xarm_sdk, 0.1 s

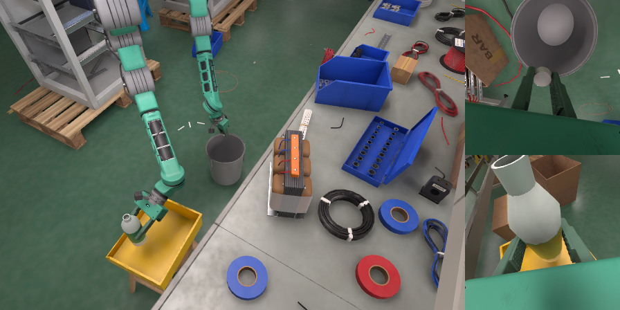R 179 -651 647, -25 -87 -42, -96 28 0, 58. L 164 122 395, 18 17 -97, -94 33 -11, 28. Camera 693 -907 1643, -27 57 -78, 91 42 0
right.set_servo_cartesian([178.5, -651.1, 646.8, 179.9, -64.9, -106.0])
right.set_gripper_position(474)
left.set_servo_cartesian([164.0, 121.7, 395.3, -173.5, 12.7, -108.1])
left.set_gripper_position(230)

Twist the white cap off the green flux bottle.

right.set_servo_cartesian([177.1, -655.1, 644.8, 179.9, -64.9, -106.5])
right.set_gripper_position(368)
left.set_servo_cartesian([155.0, 124.2, 379.3, -173.8, 13.1, -110.7])
left.set_gripper_position(134)
